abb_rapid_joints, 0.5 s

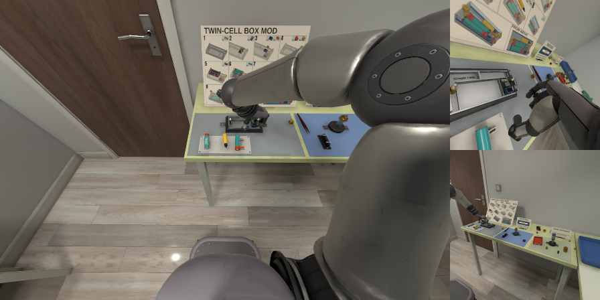R joints 148 3 28 100 -62 -65 120, 509 -99 59, 1 0 -100, 47 -88 0, 26, tips 13 13 92, 13 67 92, 6 37 62, -8 33 55. Torso joints 595. Base. Camera 123 0 456, 58 1 -82, 1 -100 0
MoveAbsJ [147.7,2.6,28.0,100.5,-62.4,-65.1,120.0], vmax, fine, tool0;
g_MoveTo 25.6;
Set_thumb [13.2,13.4,91.5];
Set_index [13.4,66.7,92.1];
Set_middle [5.5,36.5,62.4];
Set_ring [-8.4,33.5,55.3];
Set_torso [595.2];
Set_base [0.0,0.0,0.0];

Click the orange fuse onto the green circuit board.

MoveAbsJ [157.2,13.1,27.8,123.8,-85.1,-42.3,108.6], vmax, fine, tool0;
g_MoveTo 7.0;
Set_thumb [15.0,25.8,90.8];
Set_index [15.3,51.5,92.0];
Set_middle [5.7,36.6,61.6];
Set_ring [-8.3,33.6,55.1];
Set_base [-0.2,-0.2,0.0];
